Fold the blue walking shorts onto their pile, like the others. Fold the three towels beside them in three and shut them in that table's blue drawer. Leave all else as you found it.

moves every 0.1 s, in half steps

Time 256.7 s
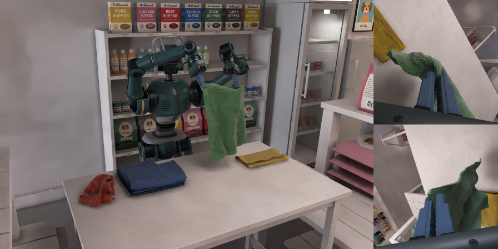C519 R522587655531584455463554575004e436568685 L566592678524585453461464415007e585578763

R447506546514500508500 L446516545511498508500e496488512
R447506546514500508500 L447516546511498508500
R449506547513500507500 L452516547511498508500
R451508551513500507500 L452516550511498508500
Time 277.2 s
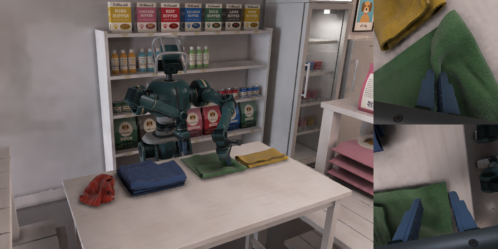C519 R498689688506599487456514588040e435601664 L561696667530590532471540413006e563623718

L496512502482500512500
L498508499479500512500
L498508499479498512500
L498506499479498512500
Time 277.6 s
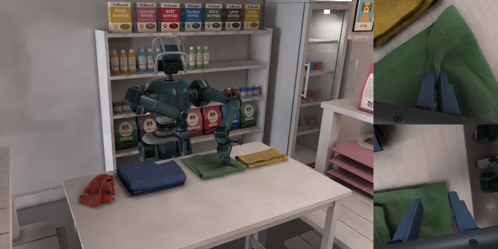C519 R498689688506599487456514588040e435601664 L560697667521596519469525408006e571621723

L498504499478498514500
L498504499478498514500
L500504500479498512505
L502504501483500510500e529490528
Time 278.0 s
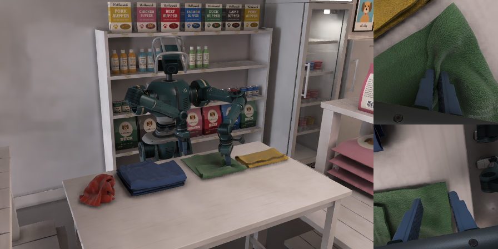C519 R498689688506599487456514588040e435601664 L560698667512599504469508405011e580620730

L502502504487500508518
L503502510491500506500
L505502513492500504522
L507502517494502505500
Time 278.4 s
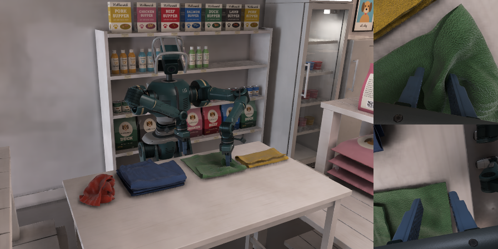C519 R498689688506599487456514588040e435601664 L561698669508600497469500405040e585618734

L508500520494502505522
L507500522497500505500
L505500523497498505515
L505498523498498506500
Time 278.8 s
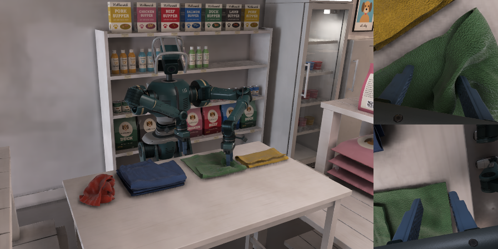C519 R498689688506599488456514588040e435601664 L562698674504600494469495405065e590618740

L505492523499496504500
L505480521499490502500
L503468520500486500497
L502460518499486502500
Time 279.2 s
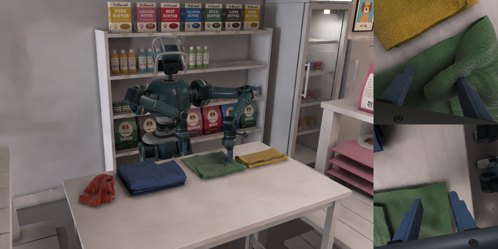C519 R498689688506599487456514588040e435601664 L563693678503600493476494403062e593615745

L500456517499486502497
L500464520499484502500
L499474522500482500497
L497484525499480502500
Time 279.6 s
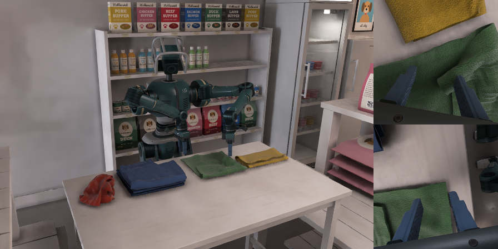C519 R498689688506599487456514588040e435601664 L563686683503600493488494401057e595612750

L495488528497478500497
L493492534494476501500
L492494539494476501497
L491496540496476502500
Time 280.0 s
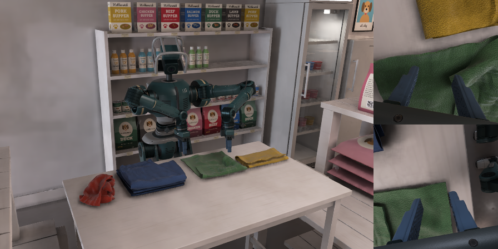C519 R498689688506599488456514588040e435601664 L562684690504599490505490401051e598610756

L490496542497476500497
L487496542497476500500e509486529
L485496541496476499500
L485498538494478501500
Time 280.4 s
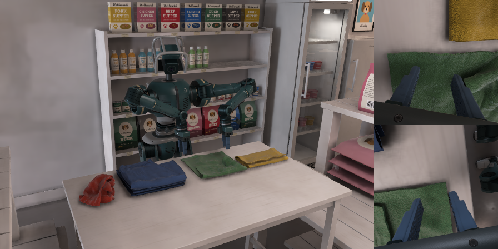C519 R498689688506599488456514588040e435601664 L559684699506599488522487403048e600608762

L486502537496480502496
L486504534499482502500
L484508536499484502500
L483512534499486502500
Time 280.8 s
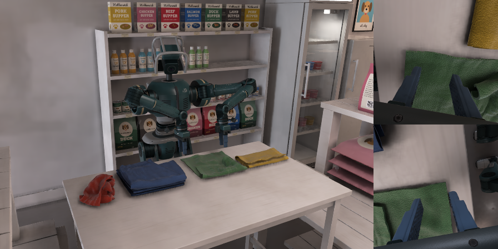C519 R498689688506599488456514588040e435601664 L557685706506599487535485407044e602609766

L484514533500486503496
L486516530500488503500
L488514523499490502500
L489512519500492500500
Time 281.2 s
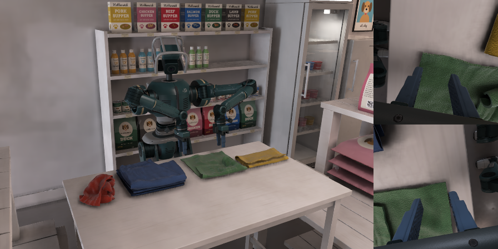C519 R499689688506599487456514588040e435601664 L554688712506599487542486411040e603611768

L492508514500494500500
L497506508
hold
hold
hold
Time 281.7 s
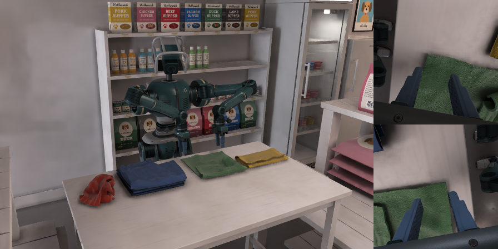C519 R498689688506599487456514588040e435601664 L553689714506599487544486411040e603611768

R500506500500500500503 L501504498500500500503
R501512498 L501510498
R504518498502500501500 L503520500502500501500
R506522499 L504524501
